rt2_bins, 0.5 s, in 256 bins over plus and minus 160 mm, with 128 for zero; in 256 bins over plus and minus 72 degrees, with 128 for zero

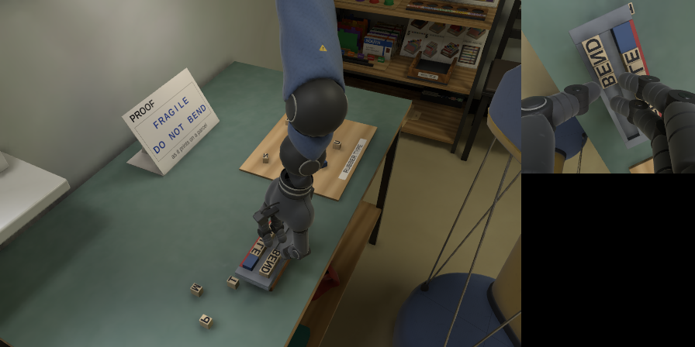R 693 38 99, 13 -10 -99, 45 -88 15, 15, tips 0 -21 176, 15 21 179, -15 13 175. Camera 782 595 797, -7 -75 -66, -99 14 -4

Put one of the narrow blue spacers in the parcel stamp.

0 104 73 138 130 130 135 223 128 128 128 128 128 128 128 131 129
